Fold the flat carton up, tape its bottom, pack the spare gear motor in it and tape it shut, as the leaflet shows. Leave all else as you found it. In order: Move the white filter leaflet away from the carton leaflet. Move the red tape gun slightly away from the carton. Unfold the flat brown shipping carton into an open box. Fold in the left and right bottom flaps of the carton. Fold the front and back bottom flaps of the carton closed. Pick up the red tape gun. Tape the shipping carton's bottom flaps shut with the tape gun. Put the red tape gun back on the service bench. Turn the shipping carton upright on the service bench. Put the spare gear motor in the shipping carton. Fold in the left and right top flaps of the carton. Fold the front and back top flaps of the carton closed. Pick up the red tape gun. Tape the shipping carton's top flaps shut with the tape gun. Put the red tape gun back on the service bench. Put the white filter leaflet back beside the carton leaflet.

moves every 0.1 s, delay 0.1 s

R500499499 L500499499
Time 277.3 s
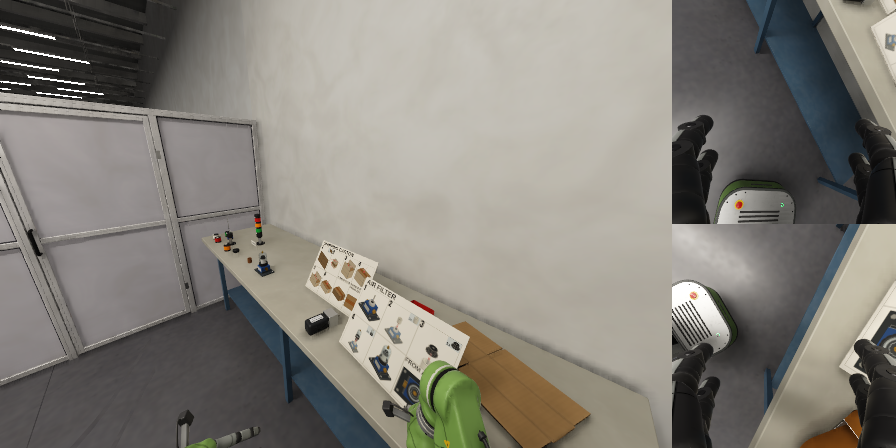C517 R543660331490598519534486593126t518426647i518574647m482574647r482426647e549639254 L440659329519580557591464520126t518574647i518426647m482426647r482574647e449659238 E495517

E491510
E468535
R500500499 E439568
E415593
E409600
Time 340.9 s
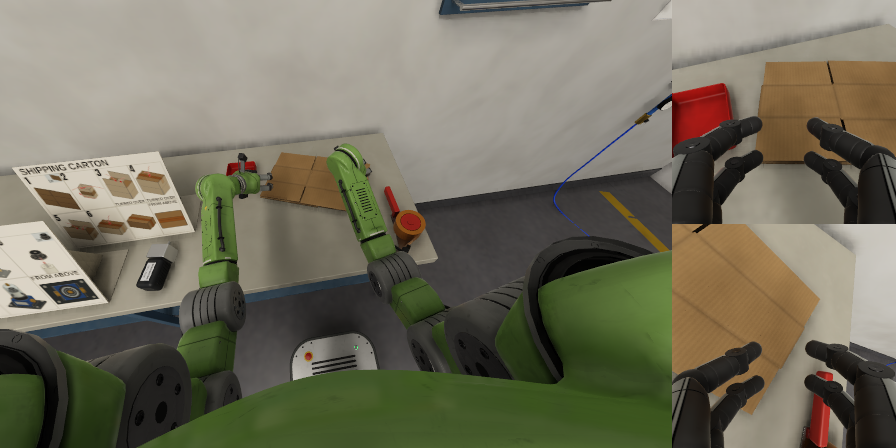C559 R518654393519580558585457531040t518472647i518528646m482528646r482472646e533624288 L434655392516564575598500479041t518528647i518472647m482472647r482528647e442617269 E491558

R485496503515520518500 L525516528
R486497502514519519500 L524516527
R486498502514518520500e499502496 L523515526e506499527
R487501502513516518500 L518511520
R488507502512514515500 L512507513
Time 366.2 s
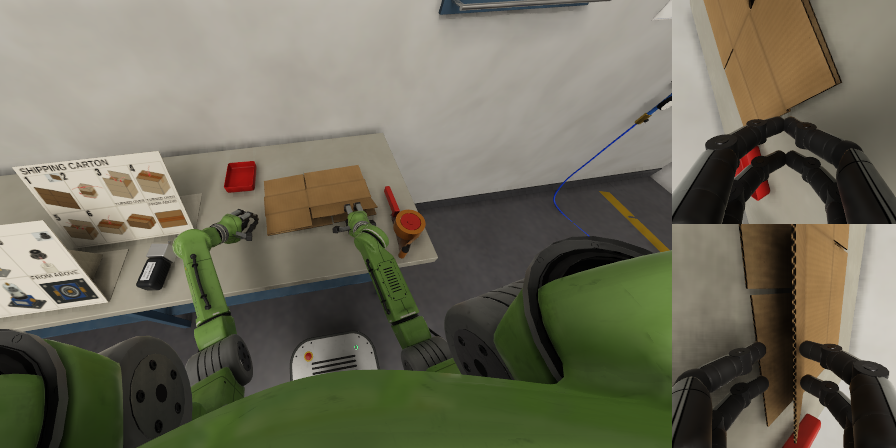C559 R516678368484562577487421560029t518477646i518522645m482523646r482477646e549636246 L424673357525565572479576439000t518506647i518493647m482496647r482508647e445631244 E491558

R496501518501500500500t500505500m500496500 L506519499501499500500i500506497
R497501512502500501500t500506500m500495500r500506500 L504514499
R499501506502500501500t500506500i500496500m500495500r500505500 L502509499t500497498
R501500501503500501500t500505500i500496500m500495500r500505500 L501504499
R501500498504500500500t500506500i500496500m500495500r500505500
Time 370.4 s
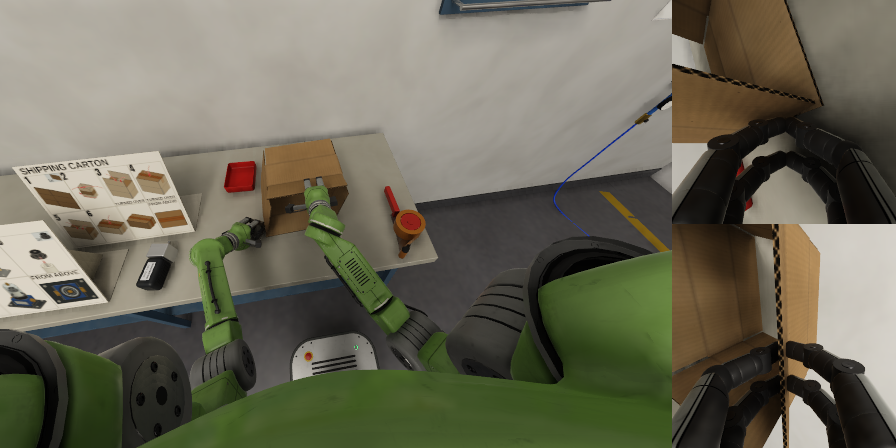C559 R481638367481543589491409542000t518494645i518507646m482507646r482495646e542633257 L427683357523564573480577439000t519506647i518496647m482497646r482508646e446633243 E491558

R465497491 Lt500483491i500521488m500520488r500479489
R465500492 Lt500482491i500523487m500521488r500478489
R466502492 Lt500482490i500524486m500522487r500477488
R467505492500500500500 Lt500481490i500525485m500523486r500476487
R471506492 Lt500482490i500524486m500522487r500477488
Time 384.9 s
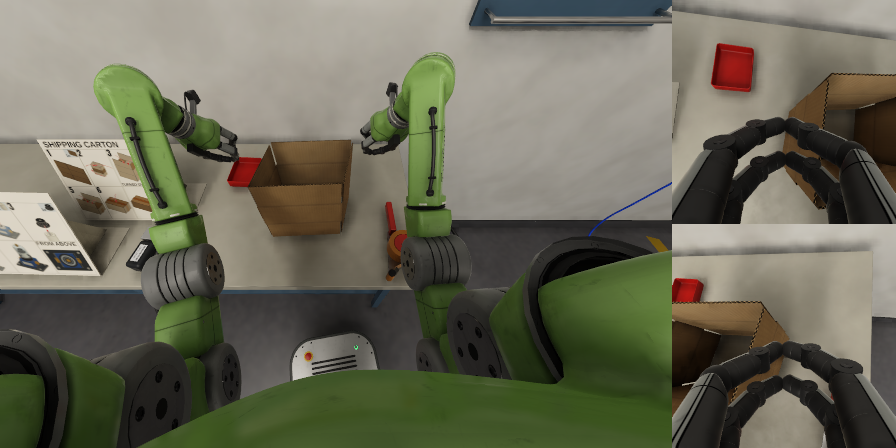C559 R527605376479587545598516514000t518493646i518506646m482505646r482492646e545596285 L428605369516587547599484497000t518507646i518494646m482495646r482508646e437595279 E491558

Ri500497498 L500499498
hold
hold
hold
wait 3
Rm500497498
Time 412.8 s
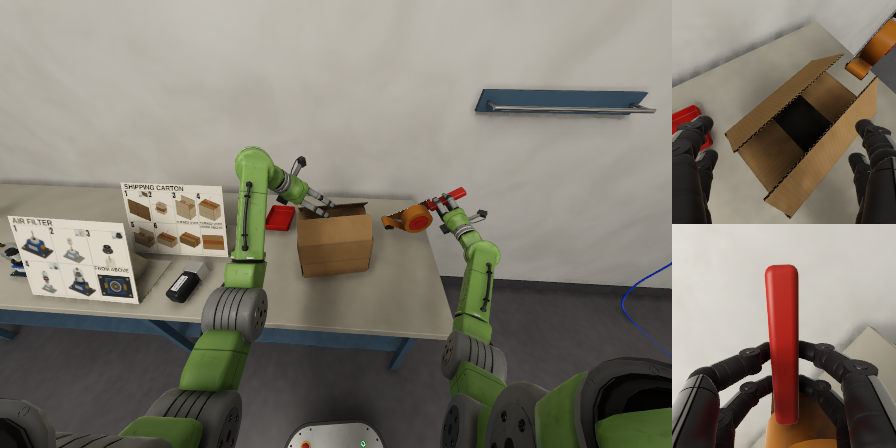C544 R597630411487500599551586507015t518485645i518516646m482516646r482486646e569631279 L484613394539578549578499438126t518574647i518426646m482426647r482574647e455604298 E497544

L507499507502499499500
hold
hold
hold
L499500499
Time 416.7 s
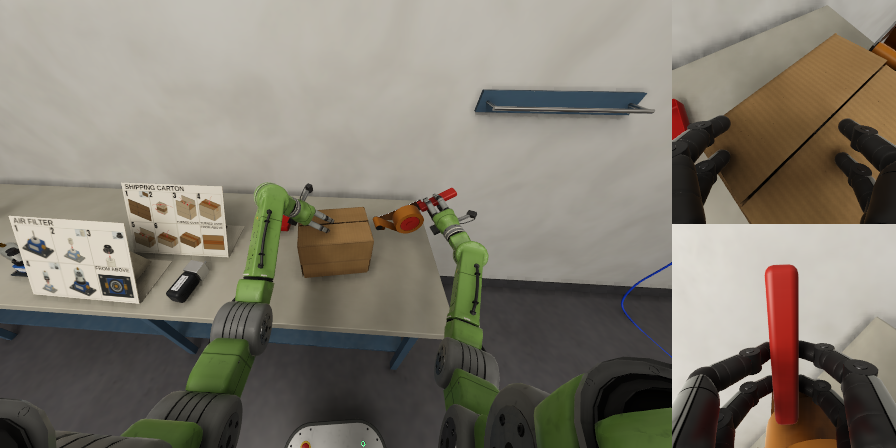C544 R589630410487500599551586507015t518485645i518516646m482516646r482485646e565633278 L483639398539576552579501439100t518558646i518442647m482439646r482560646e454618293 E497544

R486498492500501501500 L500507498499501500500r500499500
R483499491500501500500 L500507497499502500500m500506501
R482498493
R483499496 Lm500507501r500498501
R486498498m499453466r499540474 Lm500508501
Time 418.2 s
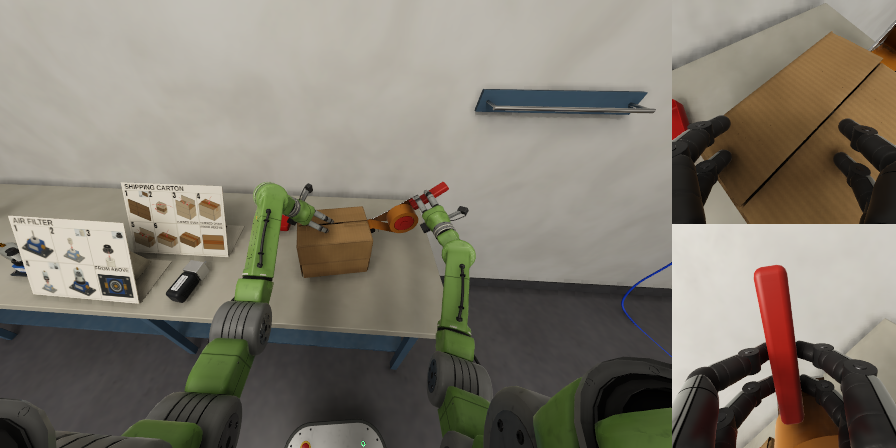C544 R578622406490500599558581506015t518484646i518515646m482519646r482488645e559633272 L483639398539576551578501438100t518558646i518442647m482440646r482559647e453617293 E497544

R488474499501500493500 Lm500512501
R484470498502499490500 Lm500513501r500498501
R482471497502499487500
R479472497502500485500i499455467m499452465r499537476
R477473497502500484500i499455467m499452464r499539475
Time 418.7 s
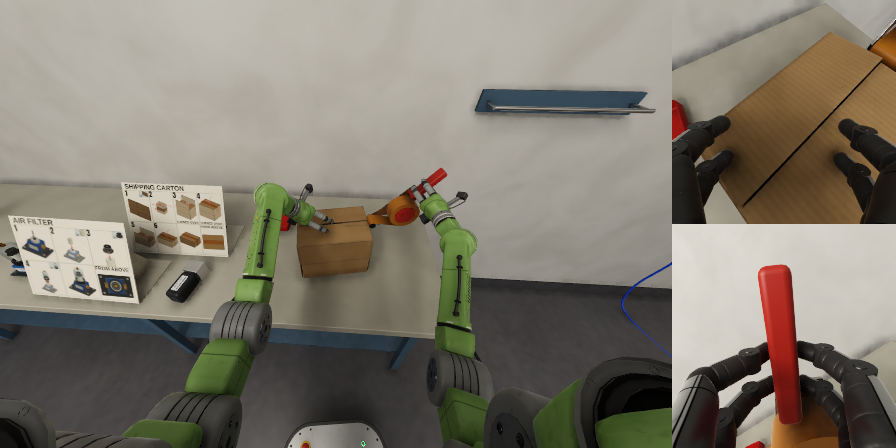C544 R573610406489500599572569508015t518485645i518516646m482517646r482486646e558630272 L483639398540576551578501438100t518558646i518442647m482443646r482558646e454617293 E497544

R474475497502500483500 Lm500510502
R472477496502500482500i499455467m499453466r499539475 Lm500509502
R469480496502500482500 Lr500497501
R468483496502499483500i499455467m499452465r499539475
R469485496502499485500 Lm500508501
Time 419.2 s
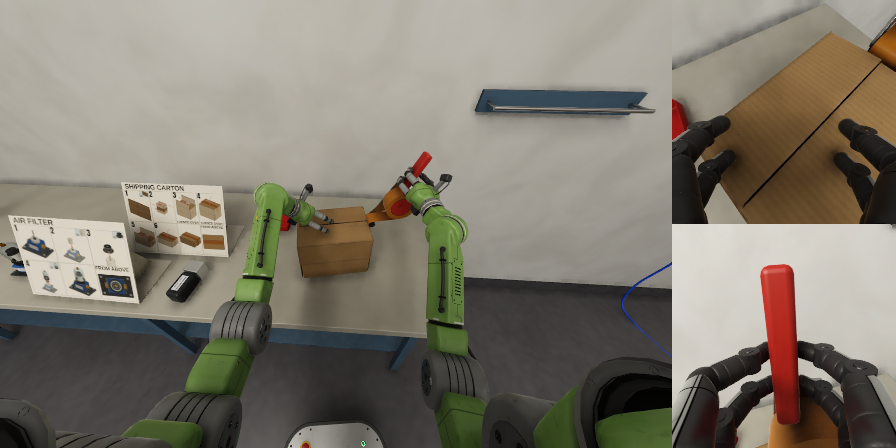C544 R560598404490500599591541510015t518485645i518516646m482517645r482486646e554627271 L483639398540576551578501438100t518558646i518442647m482444647r482559647e454617293 E497544

R471489496502500487500i499455467m499453466r499539475
R474492496501500490500
R477494497501500493500 Lm500507501
R478495497501500495500
R477496497501499495500i499455468m499453466r499538476 Lm500506501
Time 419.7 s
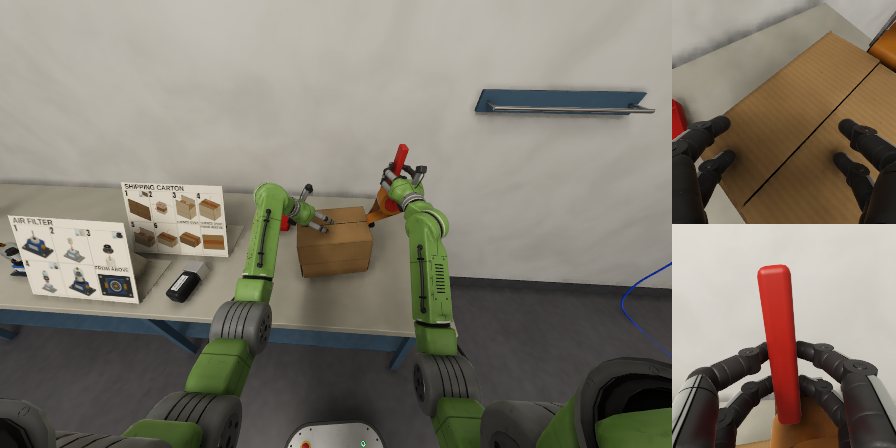C544 R546593403489500599598518510015t518484646i518515646m482518646r482487646e550626271 L483639398540576551578501438100t518558646i518442647m482444647r482558647e454617293 E497544

R477496497500499496500
R477497497500500496500t501533481i499456468m499452466r499538476 Lr500498500
R476497497501500497500i499457469m499452466r499538476 Lm500505501
R475498497501499498500i499457469m499452466r499537476
R474498497500499498500i499457469m499452466r499537476
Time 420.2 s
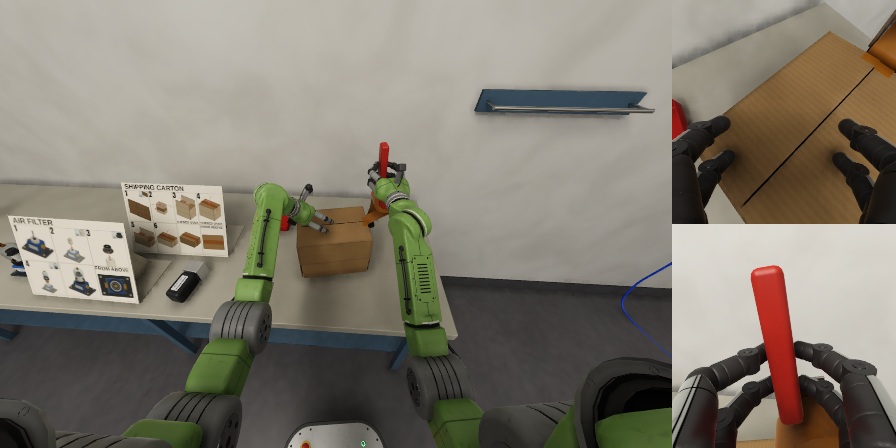C544 R534591402490500599599502510015t517483646i518514645m482519646r482488646e546626270 L483639398540576551578501438100t518558646i518442647m482443647r482557647e454617293 E497544

R474498497500499499500i499457469m499452466r499536477 Lm500505500
R473499497500500499500t502534480i499457469m499451466r499536477
R473500497500500499500i499457469m499451466r499535478 Lm500504500r500500501
R473502497499499500500i499457469m499450466r498535478 Lr500501500
R475502497500500498500i499456468m499454466r498541473 Lm500499500
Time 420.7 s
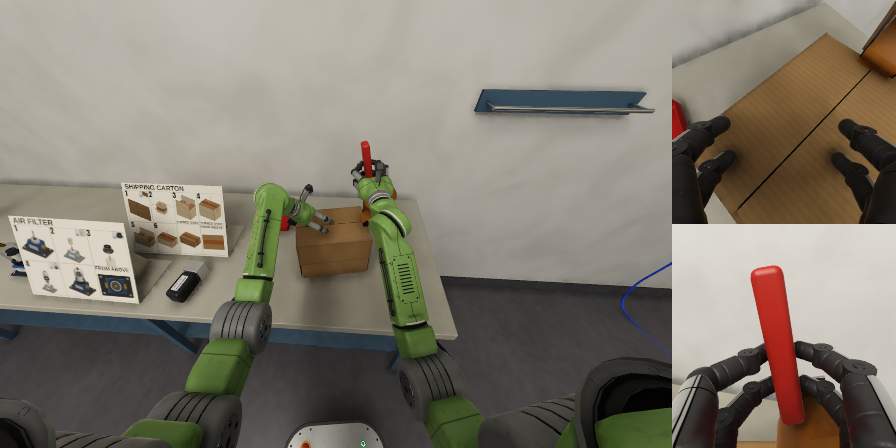C544 R523590401489499599599493511015t518484646i518515646m482516645r482485646e543625271 L483639398540576551578500438100t518558646i518442647m482446647r482556647e454617293 E497544

R477501498500500497500i499456469m499456468r499544472 Lm500497500
R479501498500500496500i499456469m499456468r499544472 Lm500496500r500501500
R484501498500500496500i499456469m499456468r499544472 Lm500495500
R489501498i499456469m499456469r499544472 L500504499m500495500r500502500
Ri499456469m499456468r499544472 L500501499m500494500r500503500
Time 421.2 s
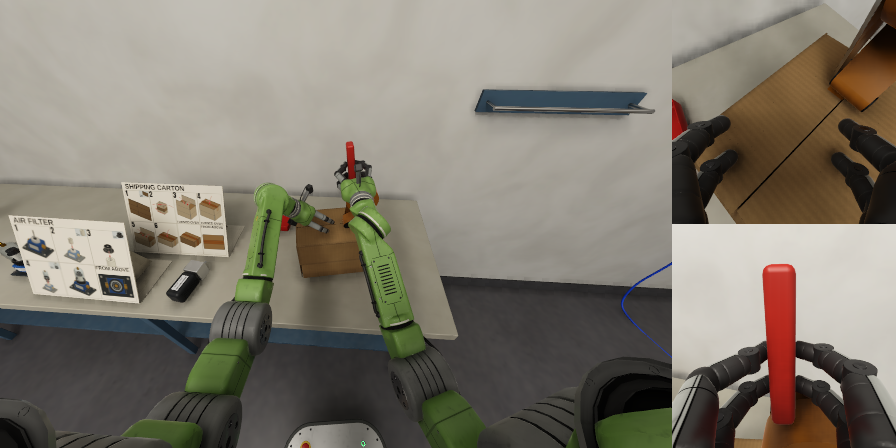C544 R512590399490500599599488510015t519484646i518515645m482515645r482484647e540625272 L483639398540576551578500438100t518558646i518442647m482446647r482556647e454617293 E497544

R498501500i499456469m499456468r499544471 L500496498t500501500i500498500m500493499r500505500
Ri499456469m499456468r499544471 L500490495501502501500t500507500i500493500m500487499r500511500
Ri499456469m499456468r499544471 L501485489504503502500t500511500i500488500m500486499r500515499
Ri499456469m499456469r499543472 L502488478508505503500t500511501i500487500m500489500r500512500
Ri499456469m499456468r499543471 L502495468512507505500t500508500i500492500r500506500
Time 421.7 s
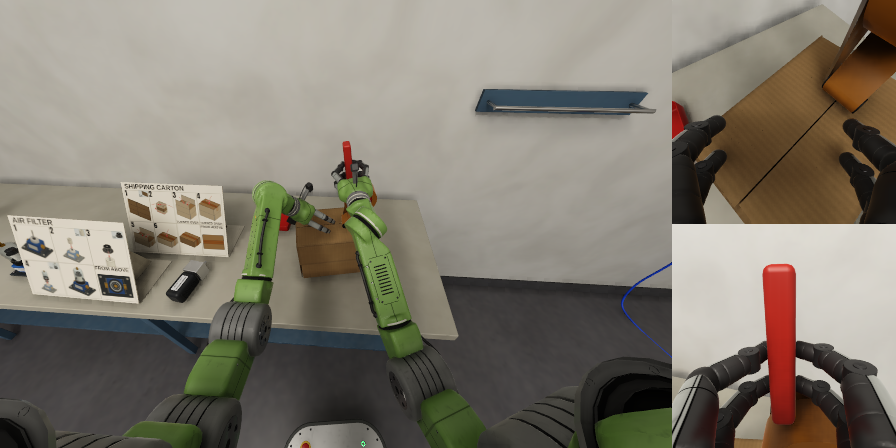C544 R511590399489500599599487510015t519484646i518515645m482515645r482484646e539625271 L484636394540575552577504436119t518567646i518432647m482430646r482570646e454619288 E497544

R497501498501499499500i499456469m499456468r499544471 L502502462514509506500
R493501498i499456469m499456468r499544471 L503504460515510507500
R488502498500500498500 L503505460515510507500
R483502497 L502505460515510507500
R480502497500500497500 L502506460515510507500
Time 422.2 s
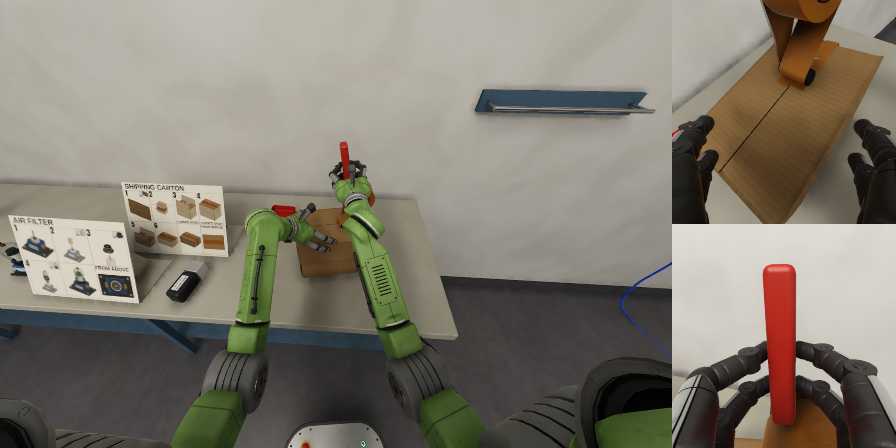C544 R508590399489500599598486511015t519484646i518515645m482515645r482484646e539625272 L485636378541566563565527429126t518573646i518427647m482427646r482573647e453631271 E497544

R479502497500500497500 L503506462515510507500
R479502497500500497500i499456469m499456469r499544471 L507508470515510507500
R480502497500500498500 L510509480515510506500
R487502499 L508506490510507504500
R496502500500500499500 L503502496
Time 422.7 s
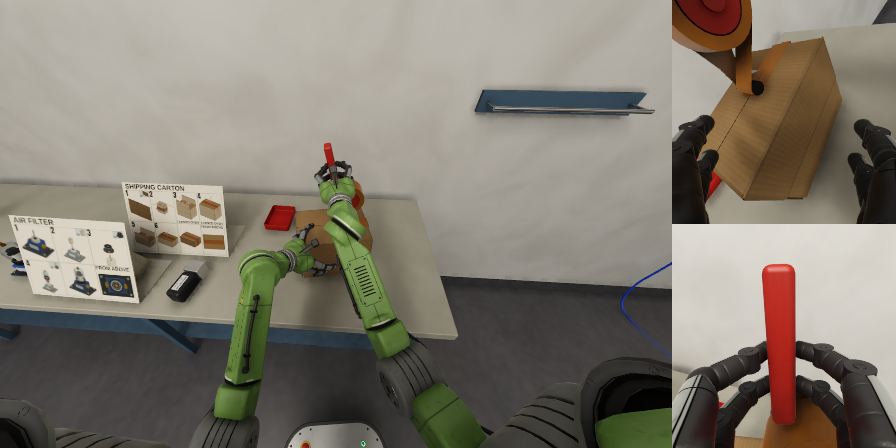C544 R498590398489500599598481511015t519484646i518515645m482515645r482484646e535625274 L487639362545553572548553430126t518573646i518427647m482427646r482573647e452640249 E497544

R500502500
hold
R499502499 L502501500501500500500
R492503498500500499500 L509505500506504502500
R484503497501500498500 L516510501512508505500
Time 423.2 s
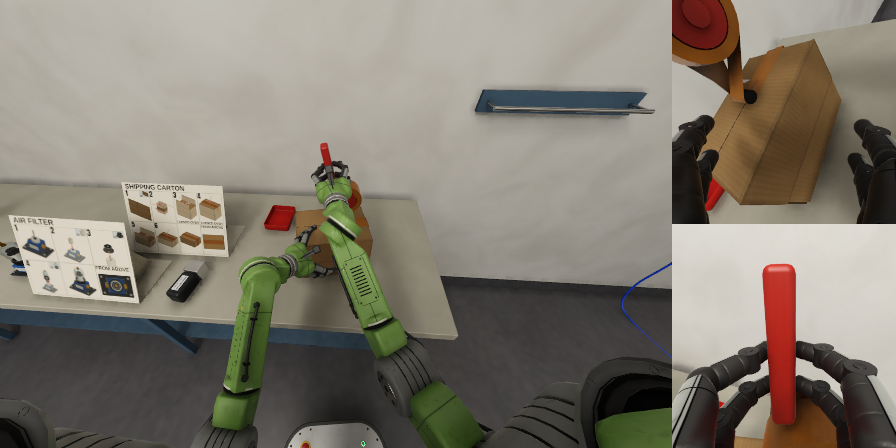C544 R496590398489500599597480511015t519484646i518515645m482515645r482484646e533624274 L489640361546551573545557431126t518573646i518427647m482427646r482573647e452641246 E497544

R480503497501500498500 L519513501515509507500
R478503497500500498500 L520513502516509507500
R478503498500500498500 L520513502516510507500
R479503497500500497500 L521513502516510507500
R480503497500500497500 L521513502516510507500
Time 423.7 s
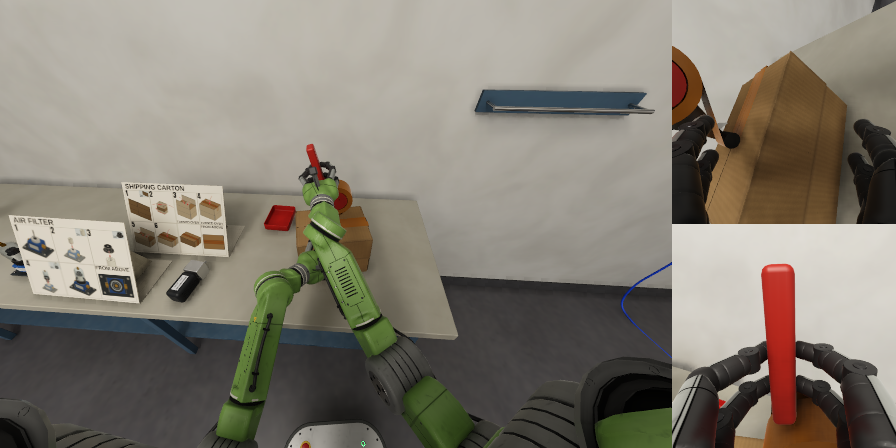C544 R486590397489500599597476510015t519484646i518515645m482515645r482485646e529624276 L499646363553537576526578444126t518573646i518427647m482427646r482573647e452645242 E497544

R479503497500500498500 L521514502516510507500
R479503497500500498500 L520513502516510506500
R479502497500499498500 L519514502515510506500
R478502497500499498500 L516513504513508506500
R479502497500500498500 L512513506510506505500
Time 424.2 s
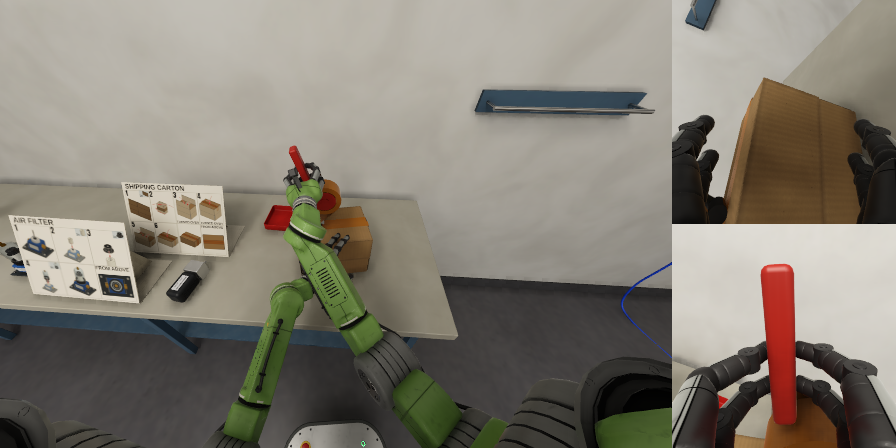C544 R476590396489500599595471510015t519484646i518515645m482515645r482484646e524623277 L509652364562524575510592462126t518573646i518427647m482427646r482573647e452648243 E497544

R479502497501500498500 L507512508506504503500
R479502497501500498500 L503512509
R479502497 L500513510
R479502497500500498500t500534480i500457470m500456470 L499512510
R480502497500500497500 L499509508
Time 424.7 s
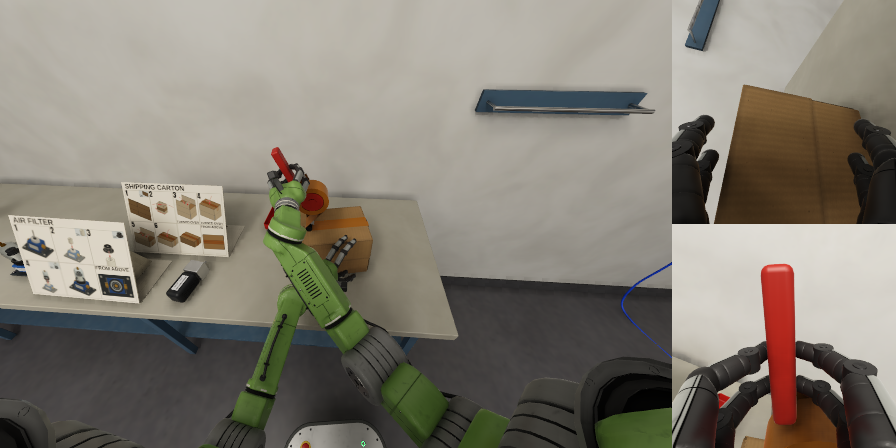C544 R465591394489500599594467510015t519484646i518515645m482515645r482485646e518621278 L512659368566520573503596471126t518573646i518427647m482427646r482573647e453649247 E497544

R481502497501499497500 L499505505
R481503497501499496500 L500504501m500502501
R482503497501500496500
R482503497500500495500 Lm500505502
R482503497500500495500 Lm500507502
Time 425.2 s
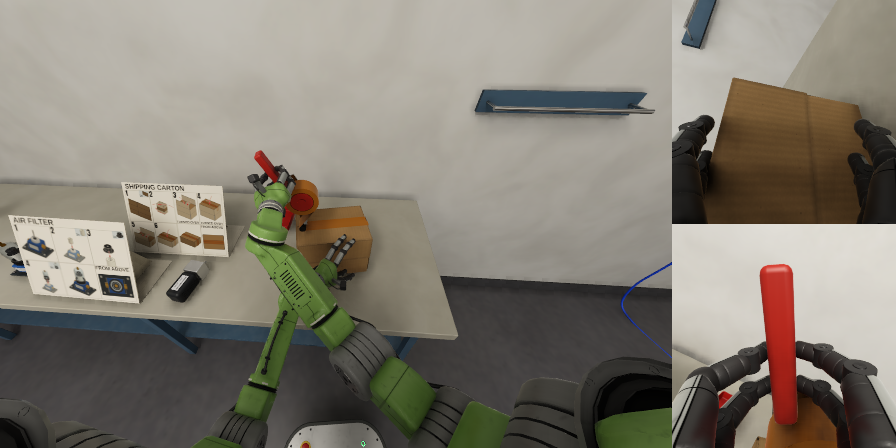C544 R455592393489500599591460510015t519484646i518515645m482516645r482485646e513619279 L512662371565520573503596471126t518573646i518427647m482423645r482573647e454649250 E497544

R482503497501500495500 Lm500508503
R481503497501500495500 Lm500508503
R480504497501500494500 L500501499m500509503
R479504497501499493500 Lm500509504
R479505496501499492500 Lm500510504
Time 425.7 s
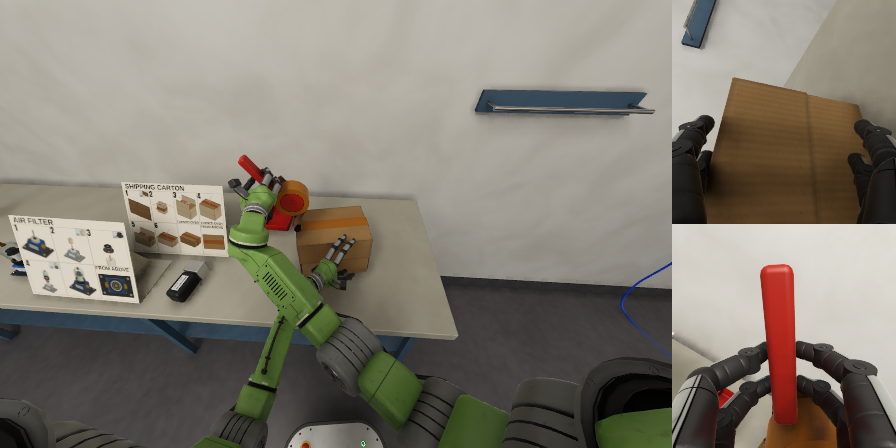C544 R445594392490500599586449509015t519484646i518515645m482516645r482485646e507616280 L512661371565520573503596471126t518573646i518427647m482424645r482573647e454649250 E497544

R480505497501500491500
R479503497502500491500 Lm500510504
R479502496502500491500 Lm500511504
R481506496501500490500
R483508496501500489500 Lm500512504
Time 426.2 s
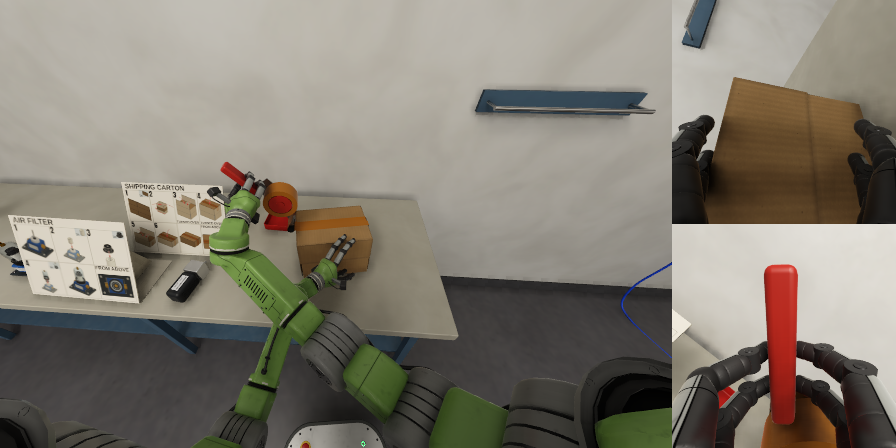C544 R434597391489500599577437508015t519484646i518515645m482515645r482484646e500612281 L512661371565520573503596472126t518573646i518427647m482425646r482573647e454648250 E497544

R485512497501500489500
R487515497501499489500 Lm500512504
R488517497501499488500r500545469 Lm500512504
R488517498502500488500 Lm500513504
R488516498502500489500
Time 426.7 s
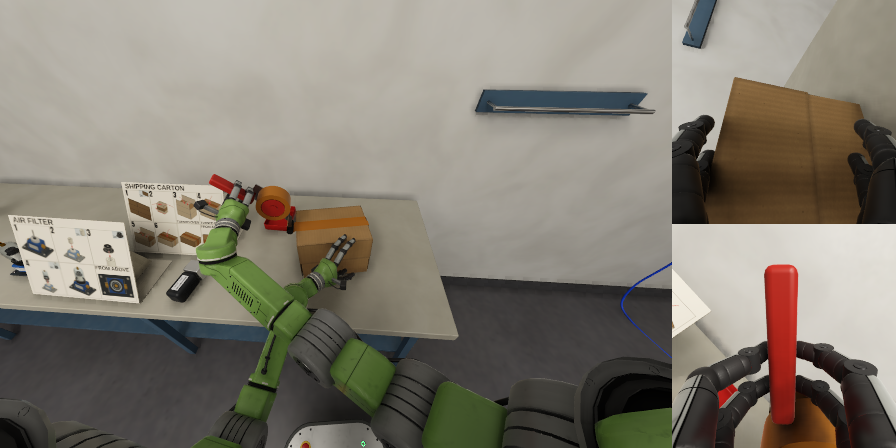C544 R426605390489500599564423507015t519484646i518515645m482514645r482484646e495609282 L512661371565520573503596472126t518573646i518427647m482425646r482573647e454648250 E497544

R489515498501500490500
R492512498500500491500 Lm500513504
R496507498500500494500
R501503498
R505500499500499497500 Lm500513504
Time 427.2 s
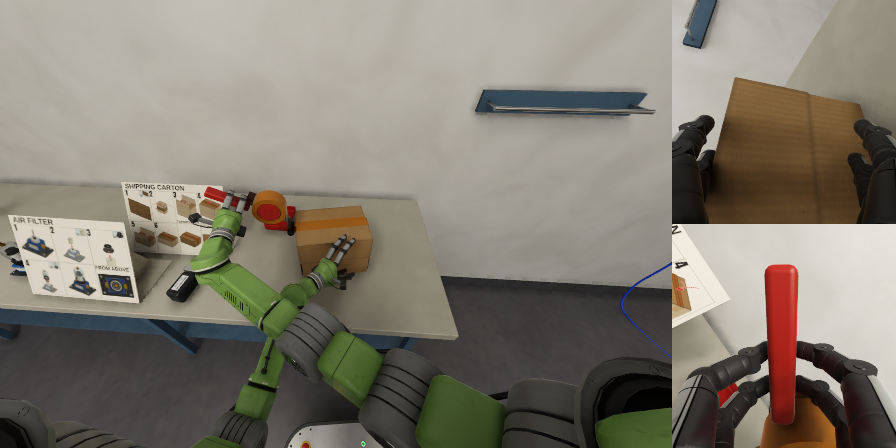C544 R421612389490500599552415505015t519484646i518515645m482514645r482483646e491606283 L512661371565519573503596472126t518573646i518427647m482426646r482573647e454648250 E497544

R510498500
R513498501 Lm500514504
R515498501501501498500t499533479i500456471m500458471
R515499501e509504499
R513499501m500460472
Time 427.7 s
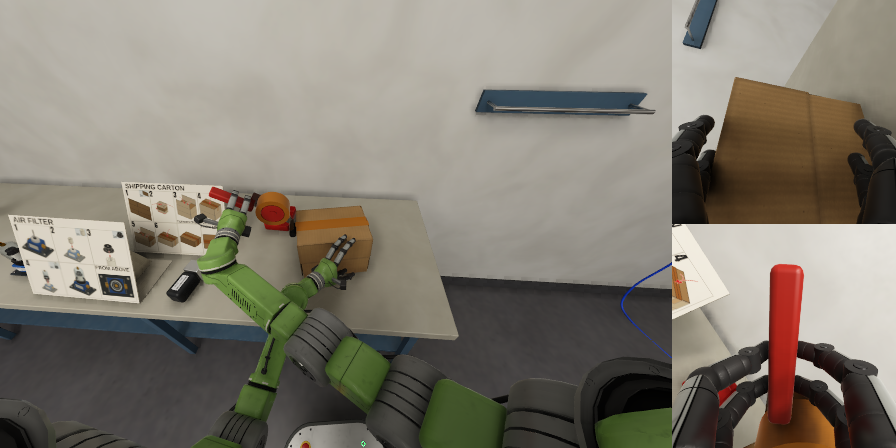C544 R425612390489500599551414506015t519485645i518515645m482513645r482482647e495610282 L512661371565520573503596472126t518573646i518427647m482427646r482573647e454648250 E497544

R510499501
R507501500 Lm500514504
R505503500m500462474r500548468
R504507500 Lm500514505
R505509500500500497500
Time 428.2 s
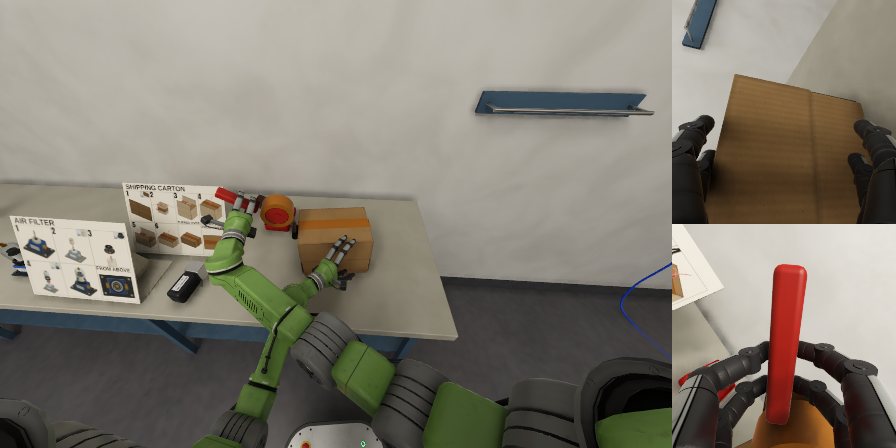C544 R428614390489500599552415506015t519485645i518516646m482512645r482481647e497612282 L512662371566520573502596472126t518573646i518427647m482427646r482573647e454648250 E497544

R508507500500500499500
R512503500500500502500
R516497501499500507500 Lm500515504
R519492502499500510500
R521489502499501512500
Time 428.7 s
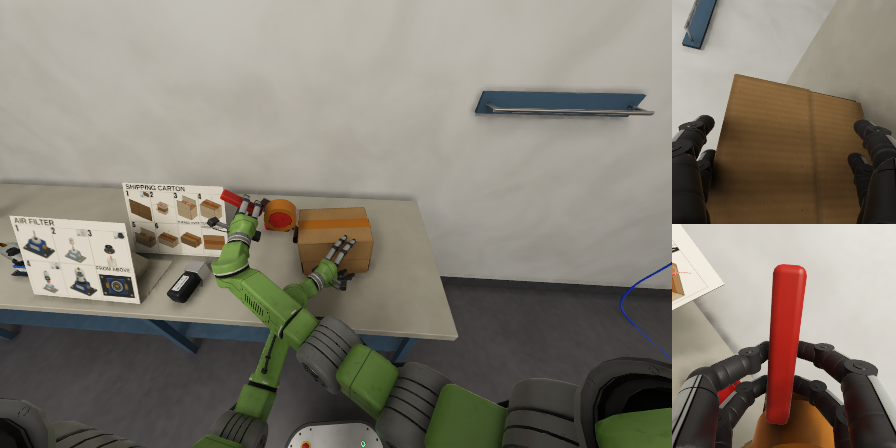C544 R431617390489500599559420507015t519485645i518515646m482512645r482481647e500616281 L512662371566520573502596472126t518573646i518427647m482426647r482573647e455649250 E497544

R521489502499501512500
R519488501499500512500
R517490501499500511500
R512493501499500507500i501457471m501461473r501548467
Lm500515504
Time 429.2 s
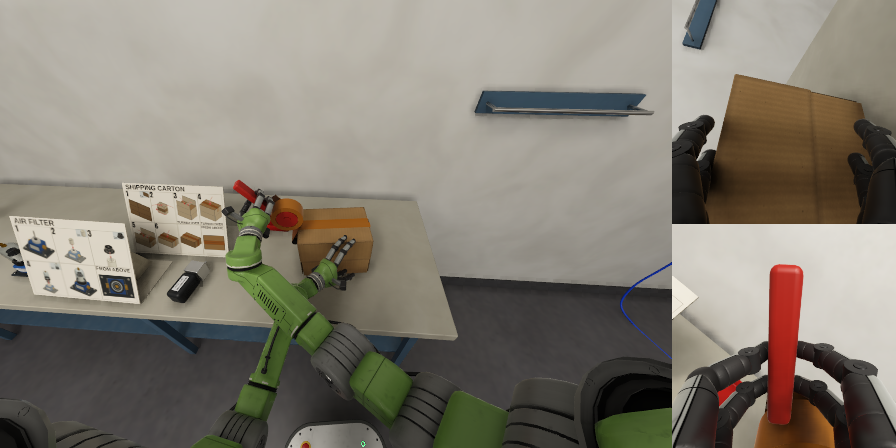C544 R440611391489500599577437509015t519484646i518515646m482512645r482482647e505620279 L512662371566520573503596472126t518573646i518427647m482427646r482573647e454649250 E497544

R501498499
hold
hold
hold
R502498499
R503498498 Lm500515505
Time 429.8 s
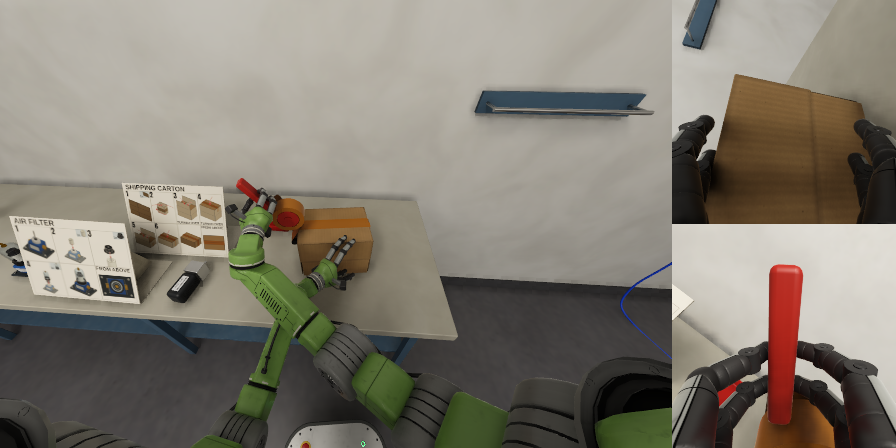C544 R441611391489500599579440509015t519484646i518515645m482513645r482482646e506620279 L512662371566520573503596472126t518573646i518427647m482427646r482573647e454649250 E497544

hold
hold
hold
R504497500500500500500
R506496500500500502500 Lm500516504
R505496499500500502500i501457472m501461474r501548467
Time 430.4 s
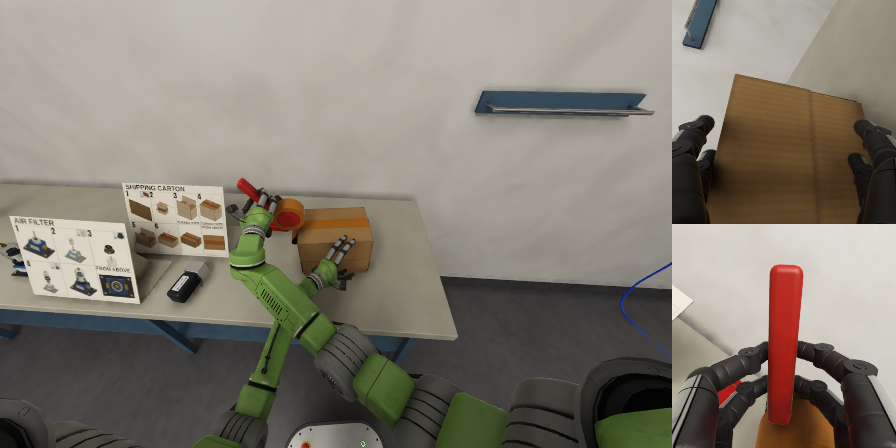C544 R442611391489500599580441509015t519484646i518515645m482512645r482482647e507621279 L512662371566520573503596472126t518573646i518427647m482427647r482573647e454649250 E497544

R503498499
Ri501457471m501461473r501548465
hold
Ri501457472m501461474r501548467
hold
R501498499
R497497499500500498500
R493496498500500497500
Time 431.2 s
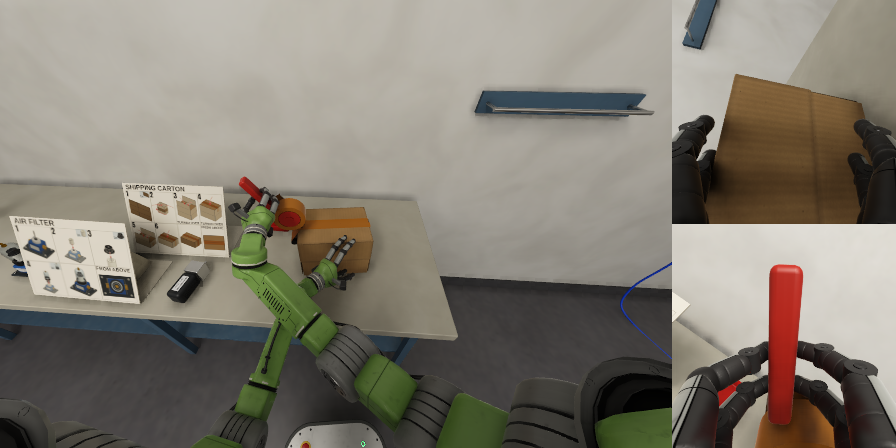C544 R442610391489500599582443509015t519485645i518515646m482513645r482482646e507621279 L512662371566520573503596472126t518573646i518427647m482427647r482573647e454649250 E497544

R486495497i501457471m501461473r501548465
R481493496500500497500 L500503498
R482485497500500499500i501457471m501459472r501547466 L500501498
R489476498500500501500 L500497498
R501464499500500506500 L501491498
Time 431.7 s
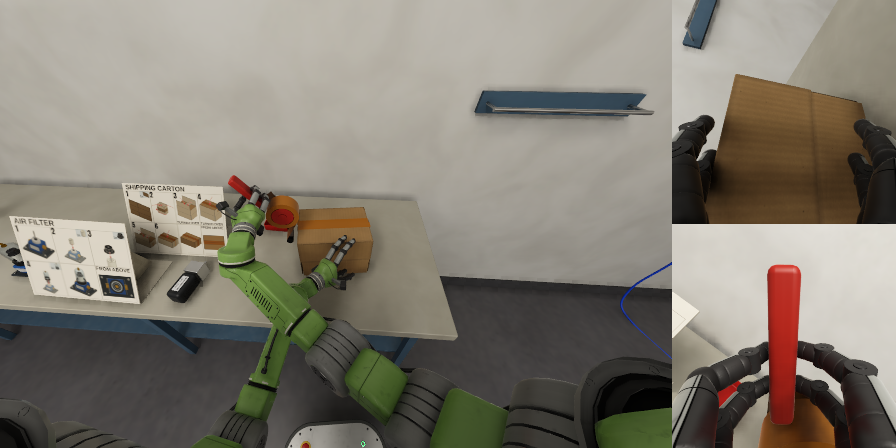C544 R435607391489500599580441509015t518485645i518515646m482514645r482483646e502617280 L512662371565520573503596472126t518573646i518427647m482428647r482573647e454648250 E497544

R513454500499500509500 L501486497
R524453500499500511500 L500485492m500508503e499502496
R531457501499500512500e514494502 L500486486m500502501e498503490
R541468502499500512500e520499501 L498491478m500491498e496503483
R548475503499500512500 L497495473m500488496e495502477
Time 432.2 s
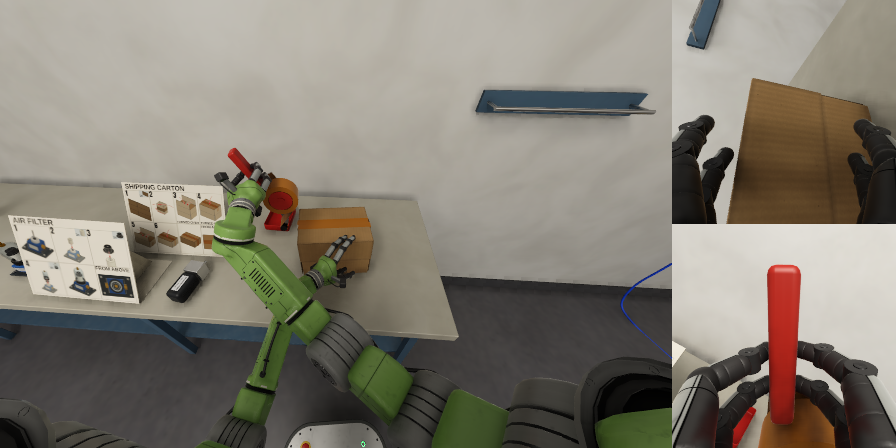C544 R442587391489500599589455510015t518485645i518515646m482514645r482483646e504613281 L511655368565520573503596471126t518573647i518427647m482440651r482573647e454648247 E497544

R553484504499500511500 L496498470m500489496
R555485505499500511500 L497499471
R556486506499501511500 L497499477m500497499
R555486505499501511500 L498499485
R555489505499500509500 L499499493
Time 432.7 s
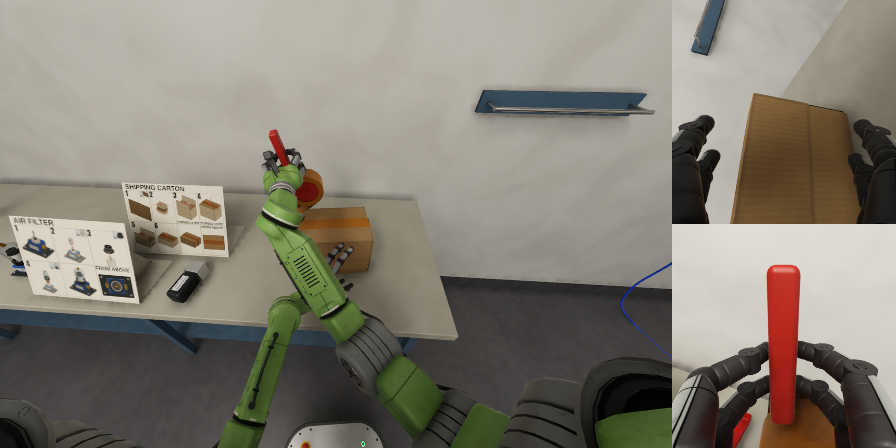C544 R471577394489500599597478511015t518485645i518515646m482514646r482483646e520617280 L509654355565520573503596471126t518573646i518427647m482427647r482573647e450649233 E497544

R556492505500500507500 L501500497
R556496505500501505500
R555498504500501504500
R555498504500500503500
R555498504500500503500 L498499498t500497500i500502500m500503500r500497500
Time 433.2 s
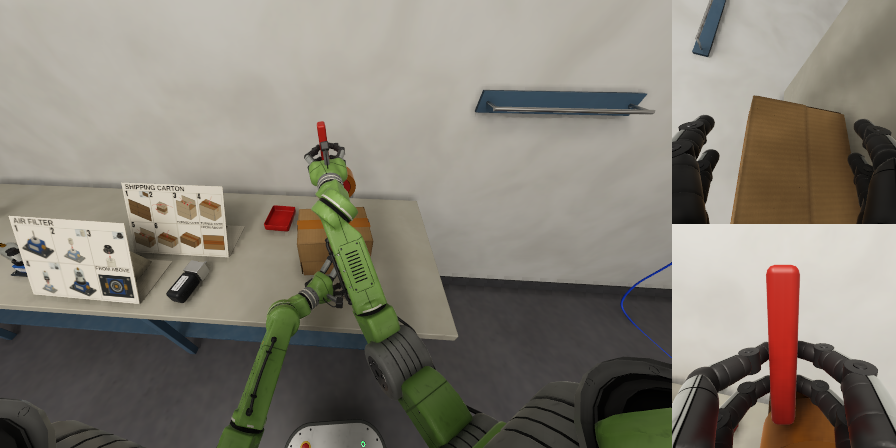C544 R499575397489500599599489511015t518485645i518515646m482514646r482484646e534621278 L509655353566520573503596471126t518573646i518427647m482427647r482573647e450649233 E497544

R555499504500501503500 L492498498t500491500i500508500m500508500r500491500
R555499505500501504500 L483496498t500488500i500511500m500512500r500488500
R555499505499501504500 L469494496501501500500t500490500i500511500m500511500r500489500
R555499504499501503500 L456492495t500493500i500510500m500511500r500489500
R553501503499501502500 L448490495t500495500i500511500m500511500r500489500
